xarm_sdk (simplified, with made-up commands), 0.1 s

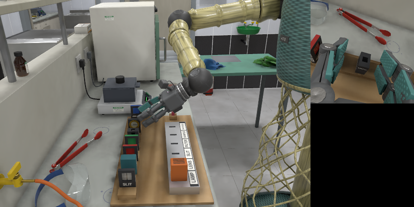R 793 184 145, 83 -8 -55, -10 -100 0, 59. Camera 834 1053 580, -8 -91 -41, -99 10 -3
arm.set_servo_cartesian([792.6, 184.1, 145.4, 179.7, -56.9, -5.3])
arm.set_gripper_position(446)

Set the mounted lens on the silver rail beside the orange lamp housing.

arm.set_servo_cartesian([803.0, 137.0, 138.1, 179.6, -56.8, -5.3])
